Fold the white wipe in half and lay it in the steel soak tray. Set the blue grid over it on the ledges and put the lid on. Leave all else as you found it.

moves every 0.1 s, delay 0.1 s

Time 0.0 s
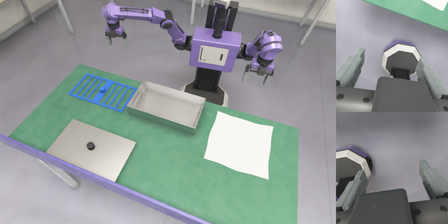C553 R424698525500600500403500525094e500668551 L612687436500600500403500525094e639673504

hold
R500499500 L500499500
R500495500e500496500 L500495500e500496500
R500490500e500490500 L500491500e500490500
R500485500e501484500 L500485500e501484500
R500480500e501479500 L501480500e500479500
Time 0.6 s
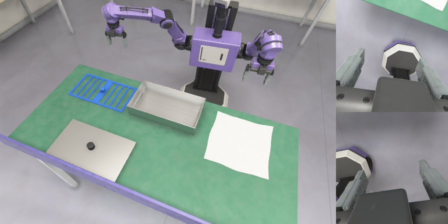C553 R424696525500600500403500525094e500665551 L612685436500600500403500525094e639670504

R501475500e500476500 L500475500e499477499
R500471500e498475501 L500470500e496478497
R500468500e497475502 L500468500e493480495
R500470500e498475502 L500470500e495478497
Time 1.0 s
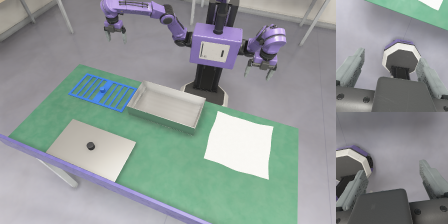C553 R424687525500600500403500525094e499657552 L612676436500600500403500525094e638662503

R500473501e499474501 L500474500e498476499
R500475501e500475500 L500475500e500475500
R500475500e500475500 L500474500e500475499
R500474500e500474500 L500473500e499475499
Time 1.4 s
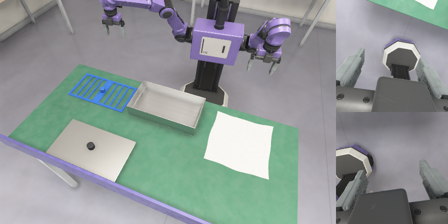C553 R424678525500600500403500525094e499650552 L612668436500600500403500525094e638656503

R500475500e500474500 L500475500e501473501
R500474500e500474500 L500475500e500474500
R500475500e501474500 L500475500e501474501
R500474500e500474500 L500474500e500475500
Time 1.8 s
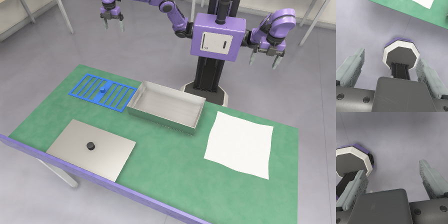C553 R424668525500600500403500525094e499639552 L612657436500600500403500525094e638644503

R500475500e501474500 L500475500e501474500
R500474500e500474500 L501474500e500475500
R500474500e500475500 L501473500e499475499
R500475500e500474500 L501474500e500474500
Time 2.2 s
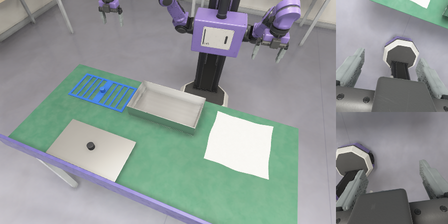C553 R424658525500600500403500525094e499629552 L612648436500600500403500525094e638635503

R500475500e501474499 L500475500e500474500
R500475500e501474500 L500475500e501474501
R501473500e500474500 L500473500e499475499
R501474501e500474500 L500474500e500474500
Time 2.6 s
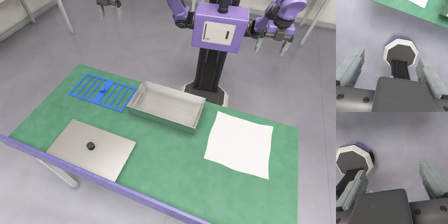C553 R424649525500600500403500525094e499620552 L612639436500600500403500525094e638626503

R500474501e500474500 L500475500e500474500
R500474500e500475500 L500475500e500474500
R500474500e500475500 L500474500e500475500
R500475500e500475500 L500475500e500474500
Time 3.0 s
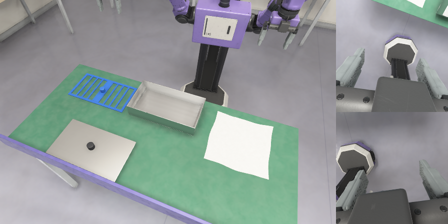C553 R424640525500600500403500525094e499611552 L612630436500600500403500525094e638617503

R500477500e501475499 L500476500e502473501
R500480500e503474498 L501479500e505470504
R500484500e503477497 L500483500e506473504
R500488500e502485498 L501489500e504482503
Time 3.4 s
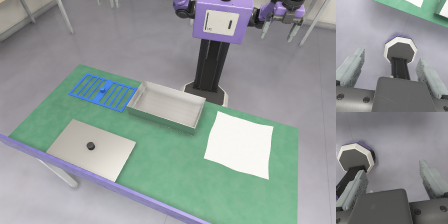C553 R424632525500600500403500525094e500602551 L612622436500600500403500525094e639607504

hold
L500498500
hold
hold
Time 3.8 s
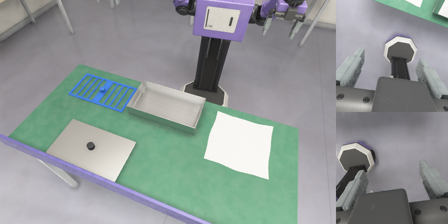C553 R424630525500600500403500525094e500601551 L612620436500600500403500525094e639605504

hold
hold
B506500501
B518500502
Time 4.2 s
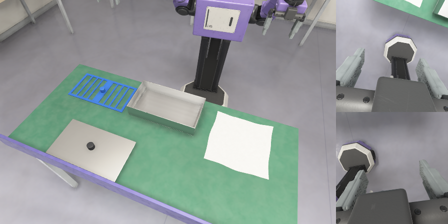C553 R424630525500600500403500525094e499601550 L612619436500600500403500525094e639605503

B531500502
B541500503
B551500505
B558500506
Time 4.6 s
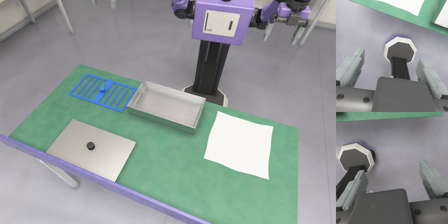C553 R420630507500600500403500524094e496601533 L609620419500600500403500524094e636605488

B563500506
B565500506
B564500506
B561500506
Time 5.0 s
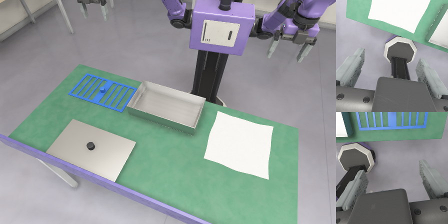C553 R415630478500600500402500522094e490601505 L605620393500600500403500522094e631605462

B555500506
B547500505
B537500503
B526500502
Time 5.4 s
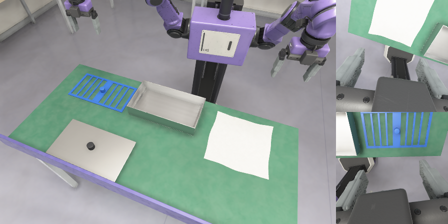C553 R411630454500600500402500521094e486601484 L602620372500600500402500521094e627605442

B513500501
hold
hold
hold
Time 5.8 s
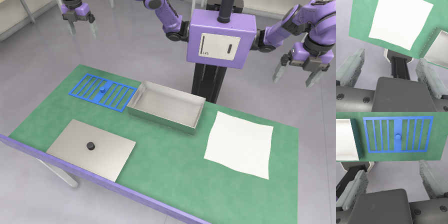C553 R411630452500600500402500521094e485601480 L602620370500600500402500521094e627605439

hold
hold
hold
hold
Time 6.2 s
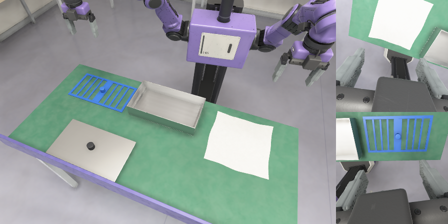C553 R411630451500600500402500521094e485601481 L602620370500600500402500521094e627605439

R501499502
hold
hold
hold
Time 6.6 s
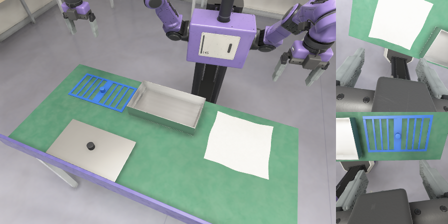C553 R411630452500600500402500521094e486601481 L602620370500600500402500521094e627605439

R509506490500497500460 L502507499500497500460
R519511480500493500460 L504513499500493500460
R530518469500489500465 L507521498500489500471
R536521462500487500500 L509525497500487500500
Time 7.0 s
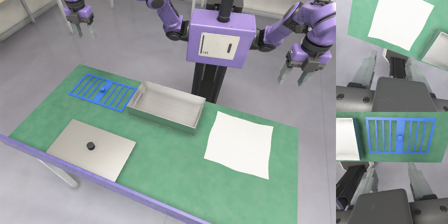C553 R416634446500600500401500514050e491600478 L603623370500600500401500514050e630603441

R539523458500486500500e532503480 L509528496500486500500
R539524457500485500500 L508528497500485500500
R539525457500485500500 L508528497500485500500
R540525457500485499500 L508528498500485500500
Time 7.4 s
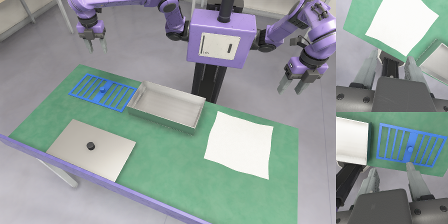C553 R429642431500600500400500496050e502601471 L606634368500600500400500496050e634601444

R542525458500485499500 L508528498499485500500
R543524460500485500500e527509486 L508528497499485500500
R544525462500485500500e529510486 L508529497500485500500
R546525464499485500500 L508528497500485500500
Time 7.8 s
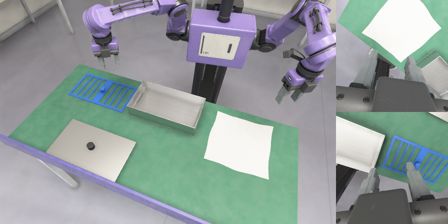C553 R444651416500600501403500477050e511604466 L609644367500600500403500477050e636600446

R547525465499485499500e522503496 L508529497500485500500
R549525468500485499500e516498504 L508528497500485500500
R550523471500485500500e510494508 L508528498500486500500
R552523473500486500500e507493510 L507527498499486500500
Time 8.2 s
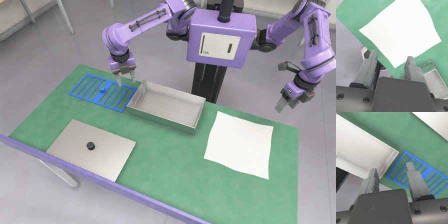C553 R461660404500600501408500460050e518605465 L612654366500600501408501460050e637600446

R553523475499486500500e505493510 L507527498499486500500
R555523477499486500500e502493509 L508527497500485500500
R556523481500486499500e500494508 L507527497500486501500
R557522483500486499500e497495507 L507526497500486500500
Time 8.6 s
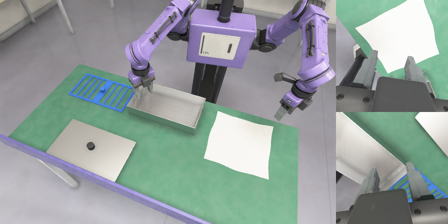C553 R480669395500600500417500445050e520602469 L614664365500600500417500444050e637600445

R558522486500486499500e496496505 L507526498499487500500
R558521488499487500500e494497504 L507525498500487500500
R559521491499487500500e495498501 L507524498500487500500
R560520493500487500500e497500499 L507524498500487500500
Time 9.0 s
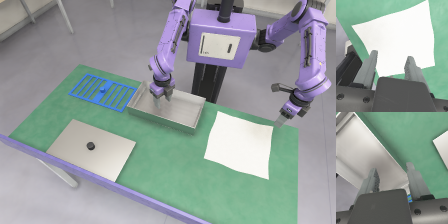C553 R501677390499600500427500432050e518601470 L617673364500600500427500431050e636601444

R560520494500487499500e501503496 L507524498500488500500
R560520495500488499500e502505493 L506524498499488500500
R560520496500488499500e503507491 L506523498500488500500
R560520497500488500500e504509489 L506523497500488500500
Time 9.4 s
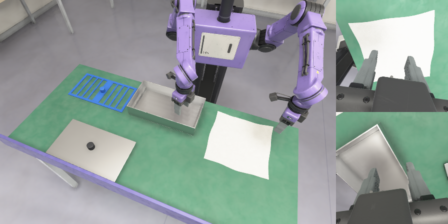C553 R522684388500600500439500421050e519603468 L619682363500600500439500421050e635602442

R560520497500488500500e504512486 L507523497500488500500
R561520497500488499500e505515484 L507523497499488500500
R560520496500488499500e507518482 L506523498500488500500
R558520497499488499500e507521481 L506522498500488500500
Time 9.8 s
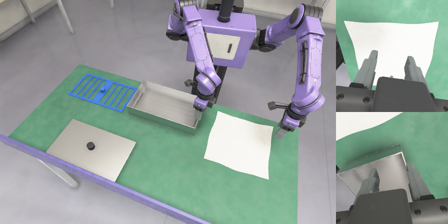C553 R544691387500600501451500413050e521608462 L621690362500600500451500413050e634605440

R552517497499489499500e505521481 L505520498500489500500
R544515498499491499500e503521482 L505517499500491500500
R532510498500494500500e502517485 L503512499500494500500
R522507499500496500500e502513490 L502508500500496500500
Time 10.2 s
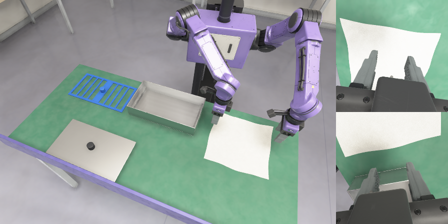C553 R560697385500600500462500408050e523615456 L623697362500600500462500408050e633607437

R512503499 L501504500
R505502500
hold
hold
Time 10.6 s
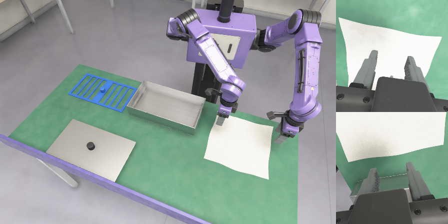C553 R564698385500600500463500407050e523617454 L623698362500600500463500407050e633607437

R498514500 L499514500
R497530499 L498530500499499500500
R497545499500499500500e494519486 L497545499e498516484
R497550498e493523484 L497550498e498519482
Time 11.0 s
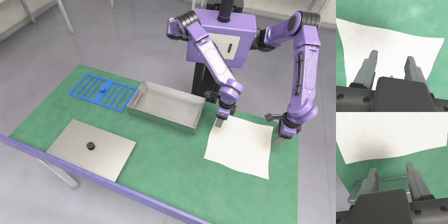C553 R563706385500600500464500407050e523620452 L623706362500600500464500407050e632610434

R497548498 L497548499e498521482
R497542499 L497541500500500500500e497519484
R498532500 L498531501
R499523501e498512493 L499523501
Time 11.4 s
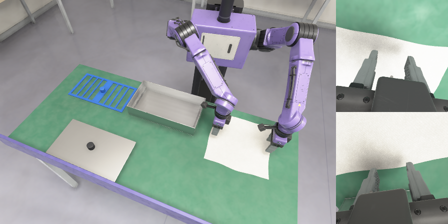C553 R562722384500600501464500407050e522628447 L622722361500600500464500407050e632617428

R499518500e495511494 L500518500
R499516500e495511494 L499516500
R500516500 L499516500
R500514500 L500514500
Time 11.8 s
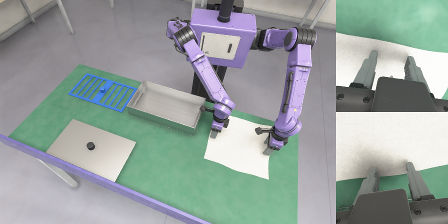C553 R562728384500600500464500407050e521632445 L622728361500600500464500407050e631620426

R500510500 L500509500
L500504500
hold
hold
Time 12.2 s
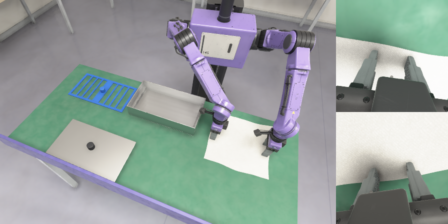C553 R562730384500600500464500407050e521633445 L622730361500600500464500407050e631621425

R500503500 L500502500
R500504500 L500504500
R500505500 L500504500
hold
hold
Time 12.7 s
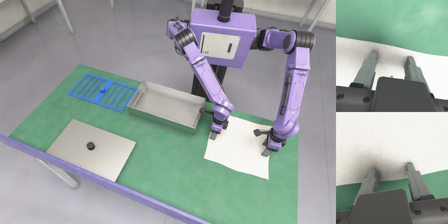C553 R562730384500600500464500407050e521634445 L622730361500600500464500407050e631621425

R500505500500500500490 L500505500500500500490
R500506500500500500490 L500505500500500500490
R500505500500500500490 L500505500500500500490
R500505499501500500490 L500504499501500500490
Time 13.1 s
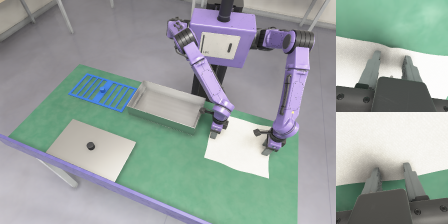C553 R562730385500600500464500407032e521634445 L622730362500600499464500407041e630621425

R499504499500500500490 L500504499500499501490
R499504499500500500490 L500503498500499501490
R499504499500500500490 L500504499500500500490
R499505499500500500490 L500504499500500500490
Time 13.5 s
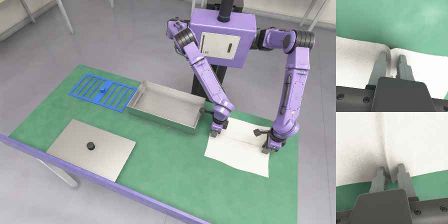C553 R562730385500600500464500407013e521633445 L622730362500600500465500406014e631621425

R499504499500500500494 L500504499500500500493
R499503499500500500494 L500503499501500500494
L500502499
R499501499501500500495 L500500499500500500495
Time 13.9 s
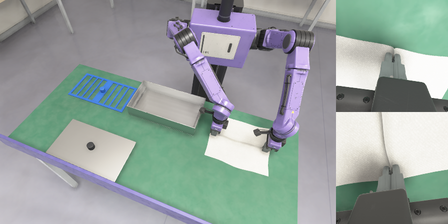C553 R562730385500600500464500407004e521633445 L622730362500600500464500407003e630621425

R499495499 L500495499
R499488499 L500488499
R500478499 L500478499
R500473500 L500472501
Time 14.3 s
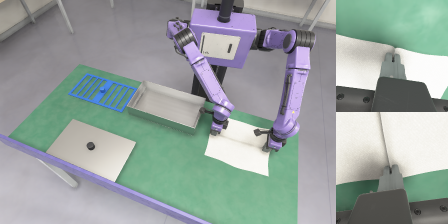C553 R561728384500600500464501407002e520631446 L622728361500600500464500407002e631619426

R500479501 L500478501
hold
R500498500 L500498500501500500500
R500500499
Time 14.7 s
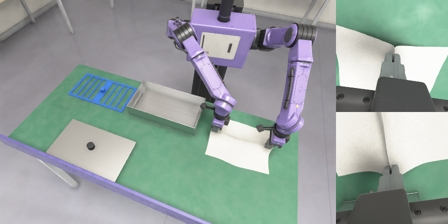C553 R561722385500600500464500407002e520629447 L622721362500600499464500407002e631616428

hold
hold
R500485501 L500485500
R500471500 L500471500
